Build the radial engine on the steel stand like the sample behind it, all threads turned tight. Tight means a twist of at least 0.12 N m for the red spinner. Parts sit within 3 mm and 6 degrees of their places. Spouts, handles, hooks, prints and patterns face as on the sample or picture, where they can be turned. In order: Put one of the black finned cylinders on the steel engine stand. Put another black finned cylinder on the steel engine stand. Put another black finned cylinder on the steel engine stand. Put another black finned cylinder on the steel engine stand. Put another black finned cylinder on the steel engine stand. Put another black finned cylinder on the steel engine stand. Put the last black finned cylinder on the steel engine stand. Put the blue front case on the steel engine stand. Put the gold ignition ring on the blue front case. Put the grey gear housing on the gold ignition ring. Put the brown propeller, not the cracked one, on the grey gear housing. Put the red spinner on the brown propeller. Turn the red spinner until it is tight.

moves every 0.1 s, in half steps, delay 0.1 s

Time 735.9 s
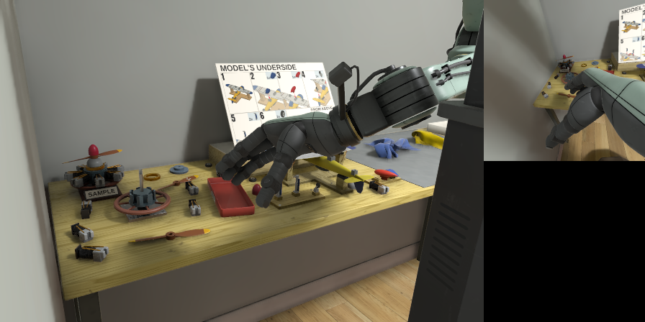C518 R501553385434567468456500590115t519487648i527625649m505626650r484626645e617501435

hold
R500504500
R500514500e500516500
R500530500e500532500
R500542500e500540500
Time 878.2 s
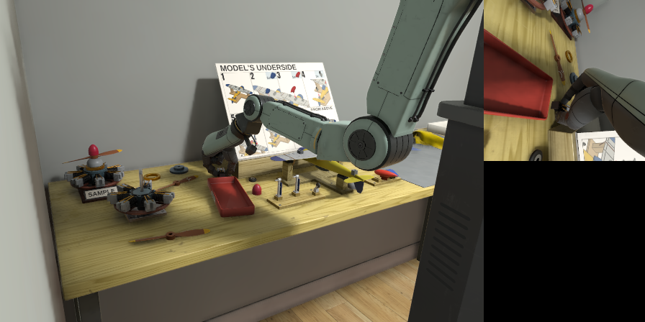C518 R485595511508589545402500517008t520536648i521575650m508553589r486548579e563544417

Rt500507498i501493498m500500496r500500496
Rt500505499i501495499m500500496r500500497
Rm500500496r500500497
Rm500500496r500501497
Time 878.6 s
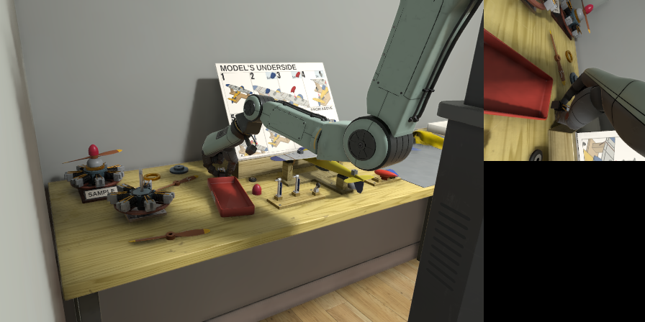C518 R485595511508589545402500517008t520536648i521574650m508552583r486548574e563544417

R501498498m500500496r500501497
R500490496m500500496r500501497
R496480489500502500500t500507498i500493498m500501497r500501498
R491474482500508500500i501493498r500501498
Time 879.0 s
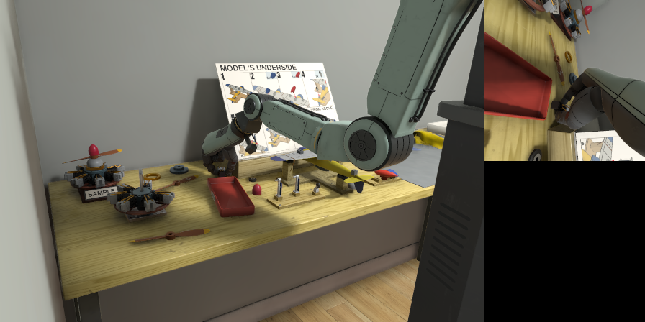C518 R485593511508589545402500518008t520536648i521574650m508552578r486549570e564544416

R485472472497516501500
R479474462497524501500
R471480450497532501500i501492498r500501499
R465484440497534501500t501509498i501491498m500501499
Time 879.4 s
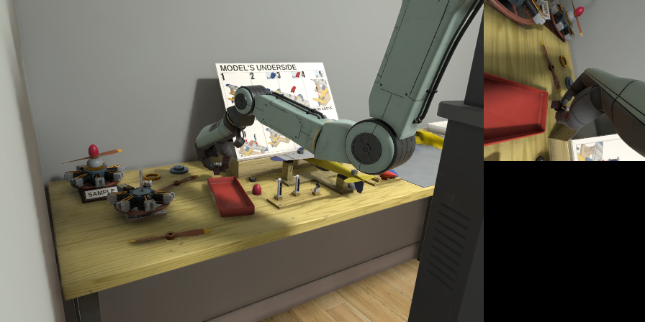C518 R482588505512590542404499529008t520536648i521574650m508553577r486550569e563545414

R463490435497534501500t501511497i501489497
R462496429498534499500t501512497i502488496
R460500428498534499500t500513497i502486496
R459504430500536500500t500514496i502485495
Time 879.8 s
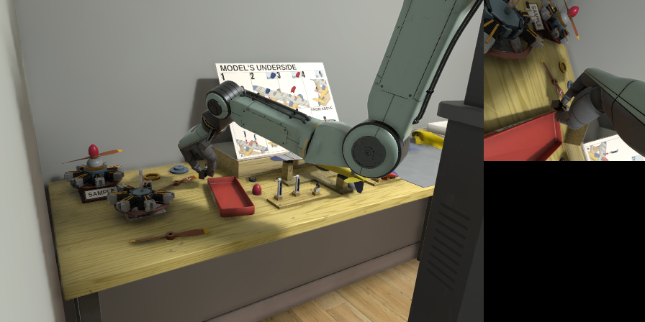C518 R473586488524590536417500556008t521537648i521574650m508554576r486551568e560545410

R463510435501536498500
R467516441502534496500t501515496
R471518452502530496500
R479522462501524498500
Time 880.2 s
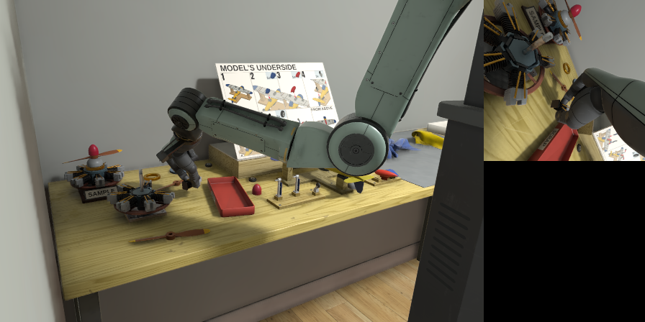C518 R467588475532590530432500574007t521537648i521574650m508554576r486551568e552543408

R487522476501516498500
R495522488
R496518494498502499500
R498512499t500512496i502487496m500500499r500501499
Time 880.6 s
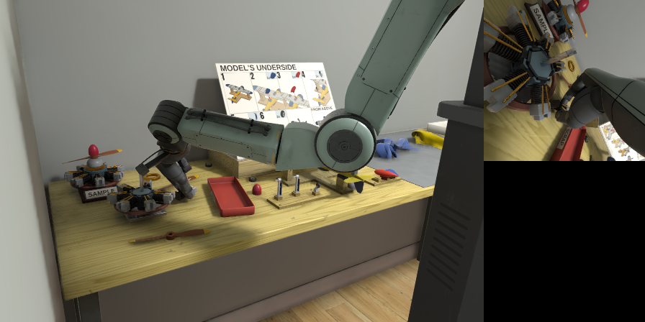C518 R464594469538589526442500582007t521538648i521574650m508554576r486551568e545541408

R499506502t499507498i501492498
Rt499506499i501493499
Rm500500501r500500501
Ri501493498r500499501
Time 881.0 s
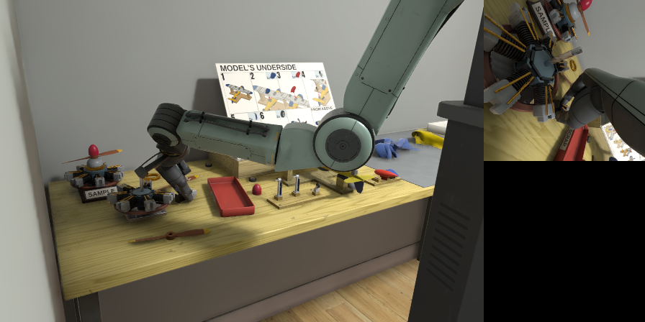C518 R463595469538589526443501582008t520537648i521574651m508554575r486552567e545541408

hold
hold
hold
Rt500503499i501496499
Rt501500500i500499500
